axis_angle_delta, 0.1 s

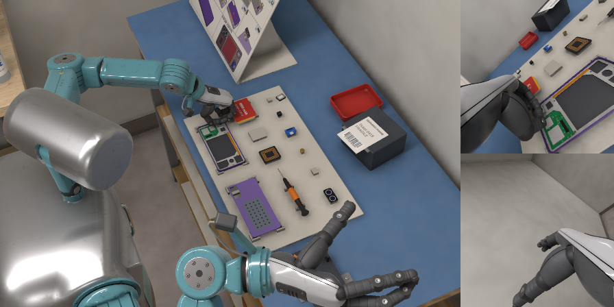R 439 -427 600, 98 15 15, 15 -99 -4, 96, tips 15 -12 123, 21 106 124, 4 106 125. L 477 355 13, -7 -4 -100, -100 -1 7, 0, tips 18 -39 106, 19 -52 108, 6 -44 74. Base. Camera 171 -765 1305, 17 61 -78, 92 -38 -9

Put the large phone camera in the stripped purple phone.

right position: 0.1 0.0 0.0
left position: 0.1 0.0 -0.3; rotation: -0.22 0.96 0.17 0.1; gripper: 0.0; thumb: 0.0 -0.2 0.1; index: 0.0 0.1 -0.1; middle: 0.0 0.0 0.0
